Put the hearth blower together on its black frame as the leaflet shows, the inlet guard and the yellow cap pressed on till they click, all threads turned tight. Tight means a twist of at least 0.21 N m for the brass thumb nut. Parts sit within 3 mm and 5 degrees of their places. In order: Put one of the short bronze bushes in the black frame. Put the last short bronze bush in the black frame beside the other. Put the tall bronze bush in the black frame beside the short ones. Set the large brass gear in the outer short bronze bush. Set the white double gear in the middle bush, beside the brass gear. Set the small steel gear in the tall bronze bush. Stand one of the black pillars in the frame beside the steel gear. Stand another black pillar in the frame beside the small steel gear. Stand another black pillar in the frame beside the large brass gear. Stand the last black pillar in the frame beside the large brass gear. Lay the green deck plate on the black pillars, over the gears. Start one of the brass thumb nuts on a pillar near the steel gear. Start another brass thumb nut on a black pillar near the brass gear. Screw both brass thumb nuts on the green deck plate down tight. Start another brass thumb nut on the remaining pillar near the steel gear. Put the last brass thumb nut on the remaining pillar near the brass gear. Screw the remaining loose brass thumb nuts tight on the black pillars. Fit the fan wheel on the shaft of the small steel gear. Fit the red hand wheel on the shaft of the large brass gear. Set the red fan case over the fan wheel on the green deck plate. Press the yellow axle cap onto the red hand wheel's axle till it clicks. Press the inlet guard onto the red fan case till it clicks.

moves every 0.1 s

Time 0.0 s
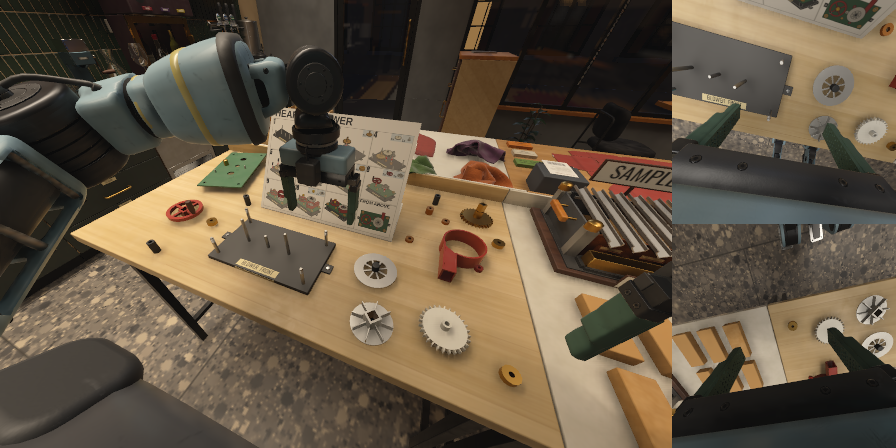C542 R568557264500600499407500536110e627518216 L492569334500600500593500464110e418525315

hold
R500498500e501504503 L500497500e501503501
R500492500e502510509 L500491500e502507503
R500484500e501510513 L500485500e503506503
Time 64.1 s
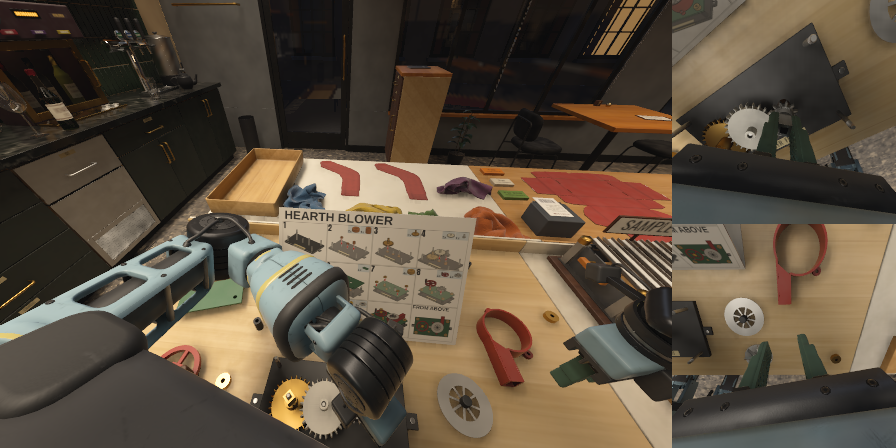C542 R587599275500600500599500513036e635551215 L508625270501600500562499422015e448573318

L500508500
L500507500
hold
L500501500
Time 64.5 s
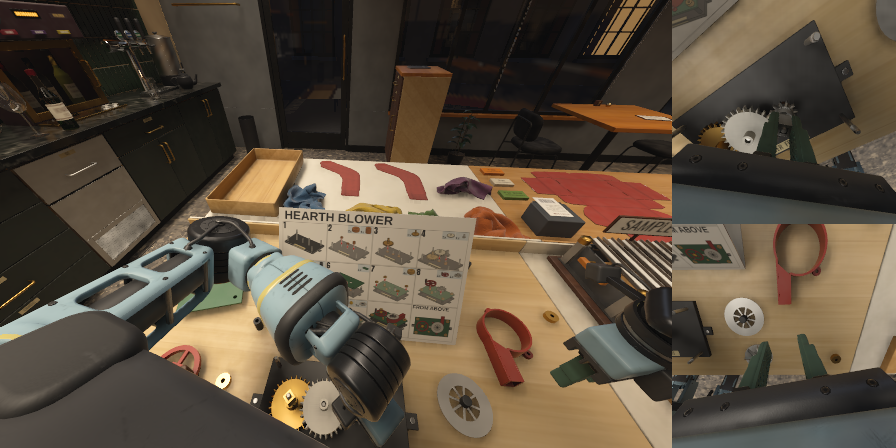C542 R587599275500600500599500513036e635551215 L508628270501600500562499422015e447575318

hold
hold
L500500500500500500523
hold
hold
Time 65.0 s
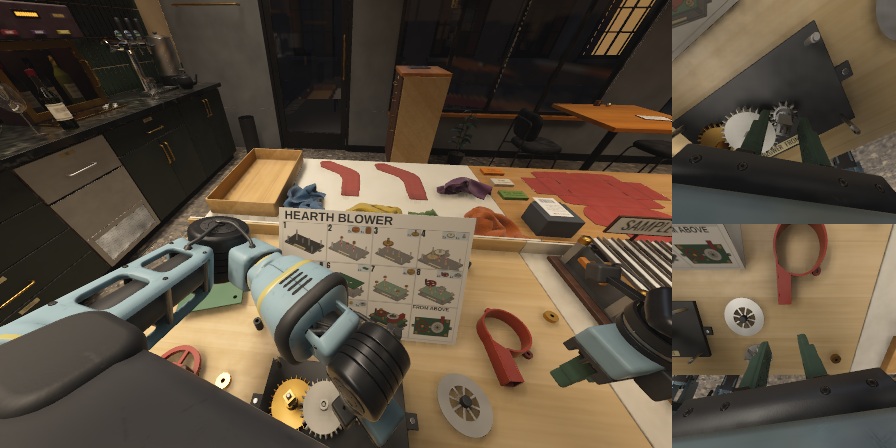C542 R587599275500600500599500513036e635551215 L508628270501600500562499422038e447575318

hold
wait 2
L500490500
L498478501500500500497
L491469508500501500500
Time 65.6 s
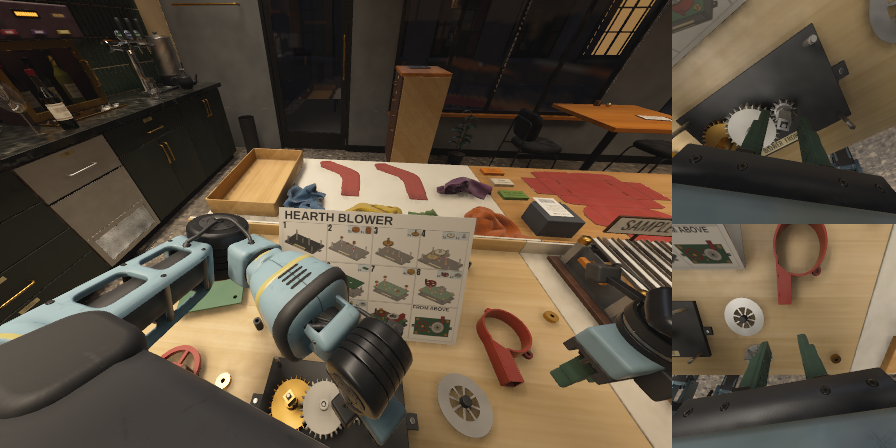C542 R587599275500600500599500513036e635551215 L508623270501600500562499422035e448572319

L482467517500502499500
L471479527501504498500e456479508
L463493535501505499500
L460500538501505499500
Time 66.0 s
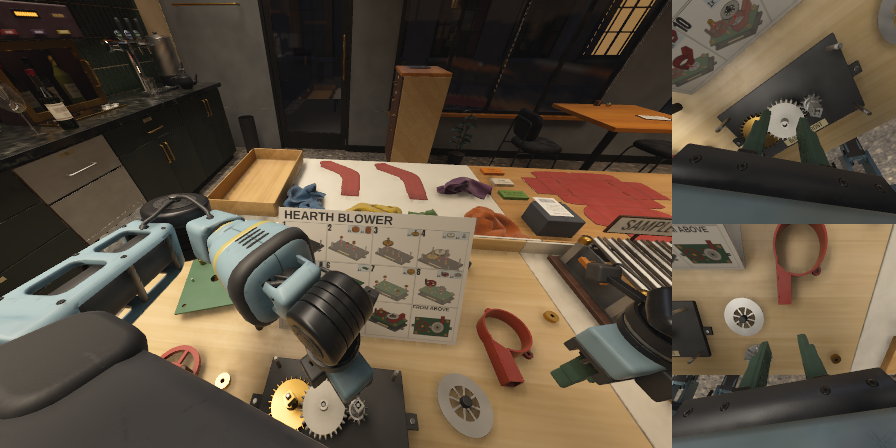C542 R587599275500600500599500513036e635551214 L497614281503600501558499419035e430564321

L460501538501505498500
L460501538501505498500
L460501538502505498500
L460501538502505499500e444486476
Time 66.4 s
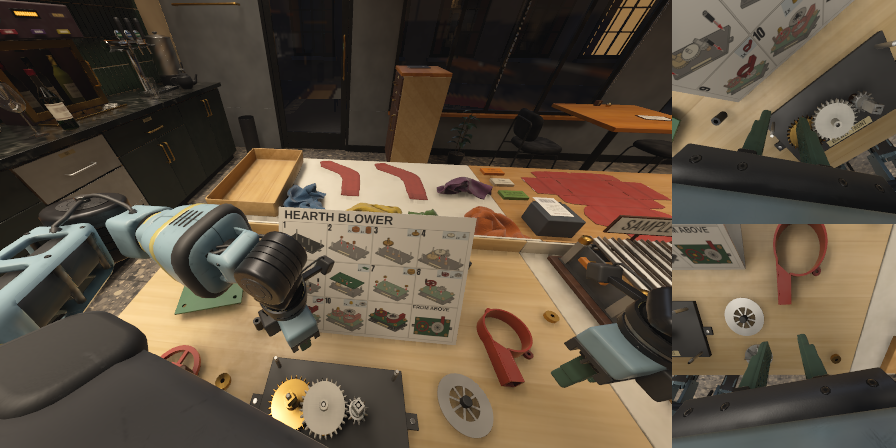C542 R587599275500600500599500513036e635551214 L480614297507600502552498415035e401560315

L461501537501506499500
L461501537501506498500
L460501537501505498500
L460501538502505498500
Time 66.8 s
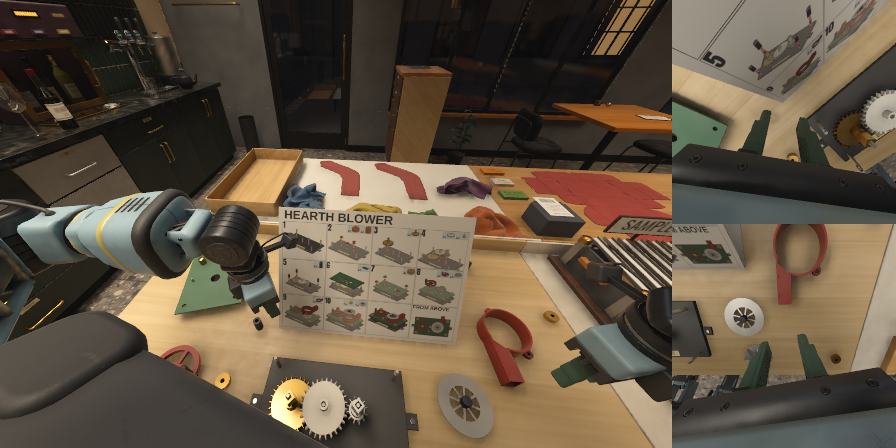C542 R587599275500600500599500513036e635551214 L463615313510599503545499411035e381556302

L461501538502505498500
L463501539501505498500
L467500541501506498500
L480500546501506498500
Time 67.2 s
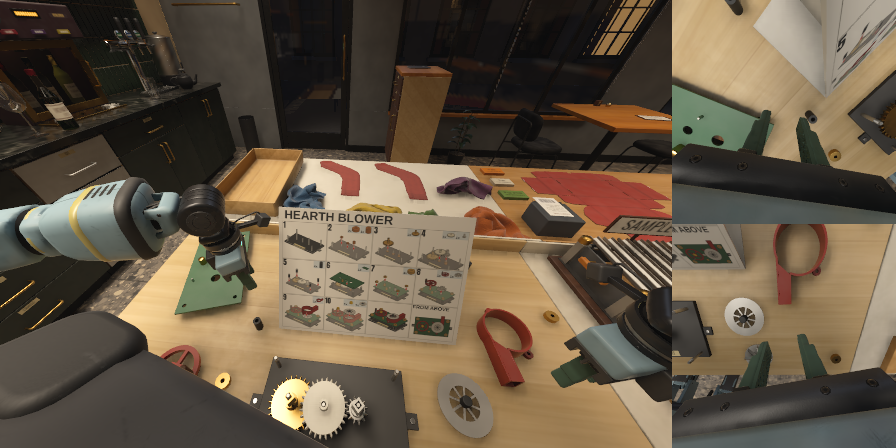C542 R587599275500600500599500513036e635551215 L449615328513599504539499408035e372553293

L495501551501505498500e513499515
R501500500 L504501555501505498500
L507500555502505498500
L508502553502506498500
